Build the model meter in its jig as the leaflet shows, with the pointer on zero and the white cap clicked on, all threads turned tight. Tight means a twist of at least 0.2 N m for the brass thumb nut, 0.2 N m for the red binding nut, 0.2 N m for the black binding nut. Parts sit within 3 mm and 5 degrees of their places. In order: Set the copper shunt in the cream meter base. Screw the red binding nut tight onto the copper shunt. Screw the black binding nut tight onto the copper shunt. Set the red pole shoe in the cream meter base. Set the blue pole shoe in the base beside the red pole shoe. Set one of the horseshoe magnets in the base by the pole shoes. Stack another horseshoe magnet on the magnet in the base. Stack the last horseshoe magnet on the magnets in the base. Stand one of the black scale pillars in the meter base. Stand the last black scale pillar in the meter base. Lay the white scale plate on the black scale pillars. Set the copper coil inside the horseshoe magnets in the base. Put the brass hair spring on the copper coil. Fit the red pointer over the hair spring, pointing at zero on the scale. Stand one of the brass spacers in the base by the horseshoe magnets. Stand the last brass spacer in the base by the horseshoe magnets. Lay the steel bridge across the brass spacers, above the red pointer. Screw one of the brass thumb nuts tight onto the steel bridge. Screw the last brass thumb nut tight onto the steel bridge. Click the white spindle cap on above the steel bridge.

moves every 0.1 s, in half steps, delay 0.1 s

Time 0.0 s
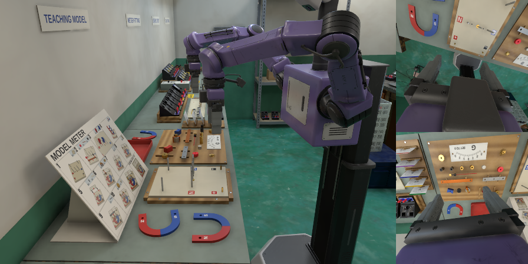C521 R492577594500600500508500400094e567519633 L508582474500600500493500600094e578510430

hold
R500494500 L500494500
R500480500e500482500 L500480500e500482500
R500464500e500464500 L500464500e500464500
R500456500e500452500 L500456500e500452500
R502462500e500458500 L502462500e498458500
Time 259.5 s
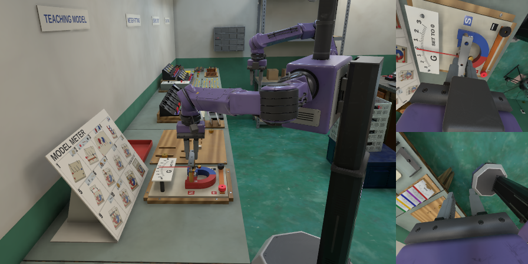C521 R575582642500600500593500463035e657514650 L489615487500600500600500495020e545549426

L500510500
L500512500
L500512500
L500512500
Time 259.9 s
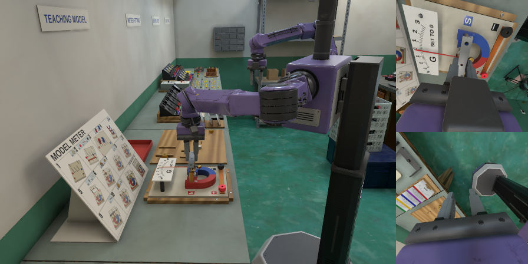C521 R575582642500600500593500463035e657514650 L489617487500600500600500495020e545549426

hold
hold
L502500500
hold
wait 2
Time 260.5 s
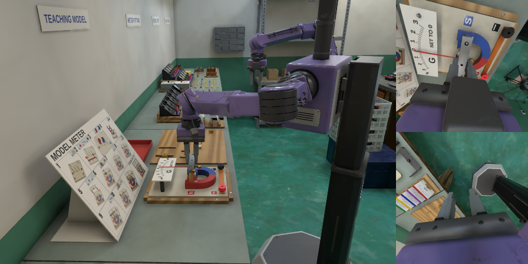C521 R575582642500600500593500463035e657514650 L489618487500600500600500495020e545549426

L500508500
L500516500
L500522500
L500518500
L500512500
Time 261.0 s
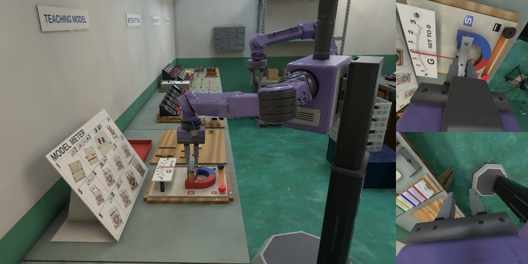C521 R575582642500600500593500463035e657514650 L489621487500600500600500495020e544549426

hold
hold
hold
hold
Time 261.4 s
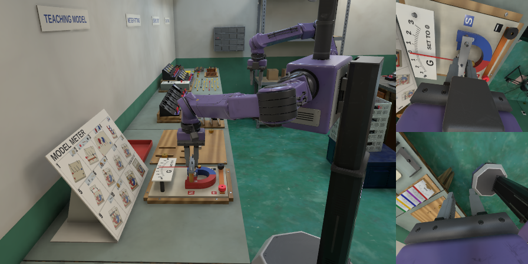C521 R575582642500600500593500463035e657514650 L489621487500600500600500495020e544549426

L500502500500502500510
hold
hold
hold
hold
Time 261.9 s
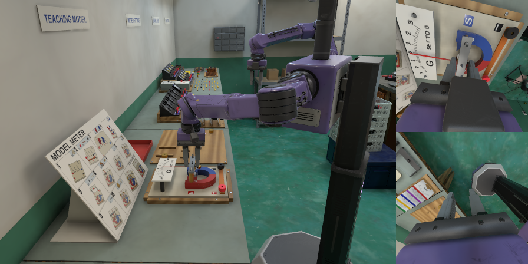C521 R575582642500600500593500463035e657514650 L489622487500600500600500495030e544550426

hold
L500478502
L499458504500496500500
L488440523500480500500
L476440545500460500512
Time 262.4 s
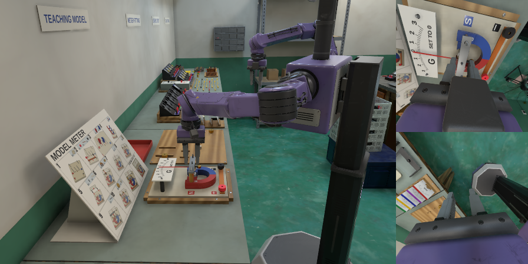C521 R575582642500600500593500463035e657514650 L489616488500600500600500498030e544549426

L457460575500434500500
L444488597500414498500
L437514611500402498500
L436530615500398500500
